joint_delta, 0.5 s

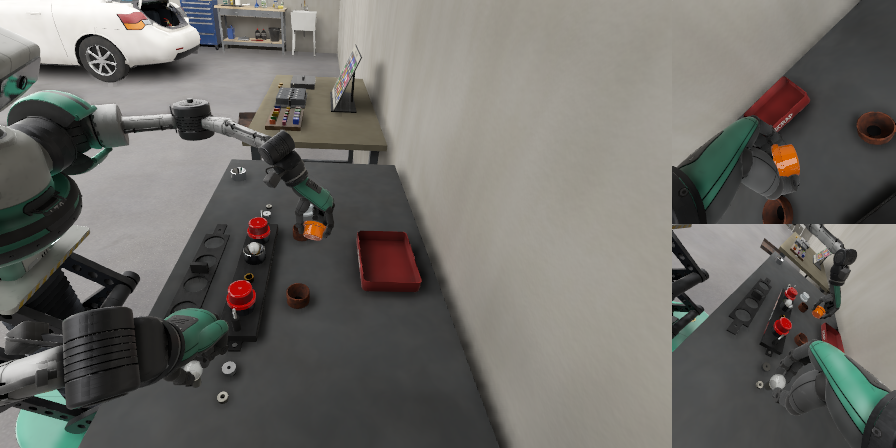R joints 102 69 -80 82 123 -86 -66, 517 -332 142, 1 0 -100, 16 99 1, 15, tips 15 32 124, 24 64 126, 6 60 125, -10 43 55, -22 42 50. L joints 102 24 -87 70 71 -66 40, 677 66 89, -7 -2 -100, -98 16 7, 28, tips 15 -16 124, 15 -73 126, 6 -45 63, -10 -43 56, -22 -41 51. Torso joints 199. Base. Camera 690 -605 596, 5 81 -58, 100 -2 5

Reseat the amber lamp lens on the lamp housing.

R499500499499500500499485t503520493i498484495m500496498r500501501l500500500 L388574553489581686467485t501482497i502518496m500500500r500500500l500500500 B500500500
